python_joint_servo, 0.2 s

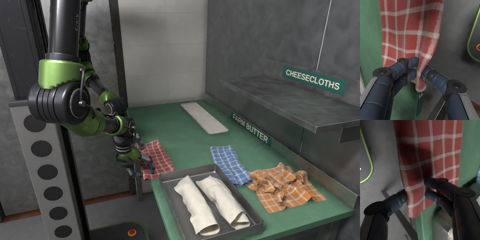R joints -60 -29 92 2 -64 59, 232 -102 807, 62 0 -79, 79 1 62, 12, tips 0 -14 144, 12 15 146, -12 15 145. L joints -60 -31 94 2 -64 59, 226 112 811, 62 0 -78, -78 0 -62, 0, tips 0 6 146, 12 -9 148, -12 -10 148. Torso joints 818. Base. Camera 102 -948 1393, 28 88 -39, 95 -31 -1
right.servo_j([-1.043, -0.510, 1.612, 0.031, -1.121, 1.024])
right.gripper.move(0.012)
right.move_thumb(0.000, -0.014, 0.144)
right.move_index(0.012, 0.015, 0.146)
right.move_middle(-0.012, 0.015, 0.145)
left.servo_j([-1.042, -0.544, 1.640, 0.029, -1.109, 1.028])
left.gripper.move(0.000)
left.move_thumb(0.000, 0.006, 0.146)
left.move_index(0.012, -0.009, 0.148)
left.move_middle(-0.012, -0.010, 0.148)
torso.move(0.818)
base.move(0.000, 0.000, 0.000)

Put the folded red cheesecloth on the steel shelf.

right.servo_j([-1.055, -0.515, 1.621, 0.032, -1.126, 1.036])
right.gripper.move(0.005)
right.move_thumb(0.000, -0.010, 0.143)
right.move_index(0.012, 0.011, 0.145)
right.move_middle(-0.012, 0.011, 0.144)
left.servo_j([-1.034, -0.540, 1.634, 0.031, -1.109, 1.020])
left.move_thumb(0.000, -0.001, 0.143)
left.move_index(0.012, -0.001, 0.145)
left.move_middle(-0.012, -0.001, 0.145)
